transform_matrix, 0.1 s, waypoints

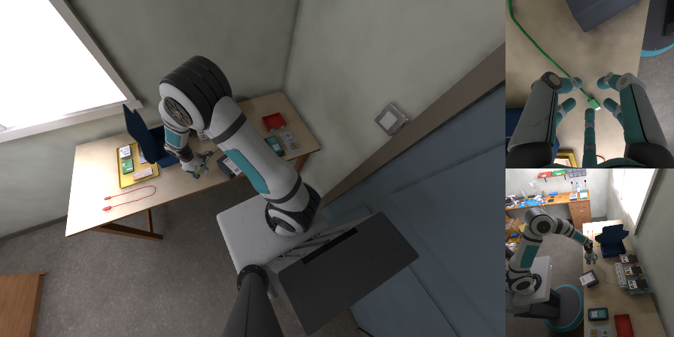R 491 233 900, 5 -9 -99, -46 88 -10, 50, tips 0 -33 147, 31 -10 146, 19 27 147, -19 26 147, -31 -10 147. Base. Camera 0 160 1693, 42 -21 -89, -44 -90 0
matrix: -0.889 -0.455 0.047 0.491 -0.458 0.884 -0.092 0.233 0.001 -0.103 -0.995 0.900; gripper: 0.050; thumb: 0.000 -0.033 0.147; index: 0.031 -0.010 0.146; middle: 0.019 0.027 0.147; ring: -0.019 0.026 0.147; little: -0.031 -0.010 0.147
base: 0.000 0.000 0.000

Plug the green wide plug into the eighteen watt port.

matrix: -0.889 -0.455 0.047 0.493 -0.458 0.884 -0.092 0.238 0.001 -0.103 -0.995 0.895; index: 0.031 -0.011 0.146; ring: -0.018 0.026 0.147; little: -0.031 -0.011 0.147
base: 0.000 0.001 0.000
